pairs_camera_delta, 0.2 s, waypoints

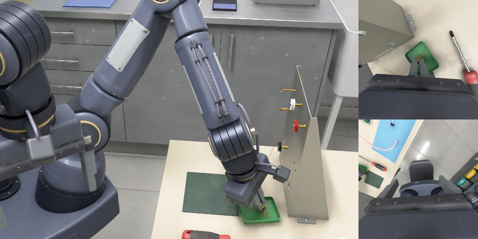R -176 104 543, -1 82 58, -84 31 -45, 110. L 179 187 924, 36 66 65, -55 72 -42, 4. Camera 717, 0 -82 -58

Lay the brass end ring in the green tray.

R: position x=-1 y=+0 z=+0 rotation rx=+0.0 ry=+0.0 rz=-0.1 | L: position x=-1 y=+2 z=+1 rotation rx=-0.2 ry=-0.1 rz=-0.3 grip=-4
